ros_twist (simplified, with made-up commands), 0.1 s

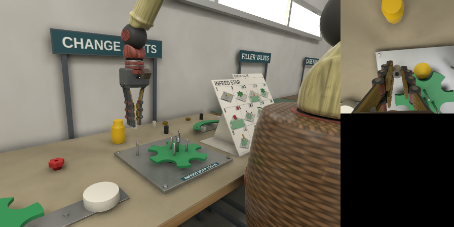R 588 -53 947, 1 0 -100, -45 -89 -1, 16. Base. Camera 182 525 1140, 41 -88 -23, -90 -43 2

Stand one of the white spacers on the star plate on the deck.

twist: {linear: {x: -0.264, y: -0.056, z: 0.020}, angular: {x: -0.04, y: -0.01, z: 0.06}}
gripper: {position: 0.009}
cmd_vel: {linear: {x: 0.000, y: 0.000}, angular: {z: 0.00}}
